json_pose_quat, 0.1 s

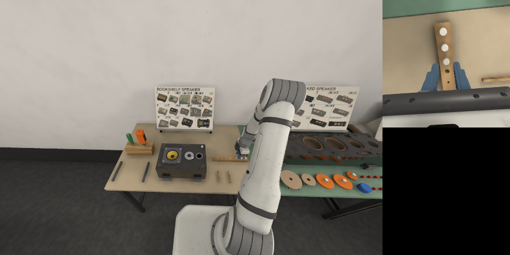R 513 -156 65, 1 0 -100, -100 0 -1, 26. Base. Head 2 44. Camera 6 153 816, 72 3 -70, 4 -100 0
{"arm": {"position": [0.513, -0.156, 0.065], "rotation": [0.003, -0.709, 0.705, -0.003], "gripper": 0.026}, "base": [0.000, 0.000, 0.000], "head": [0.035, 0.773]}

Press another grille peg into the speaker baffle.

{"arm": {"position": [0.513, -0.155, 0.045]}}
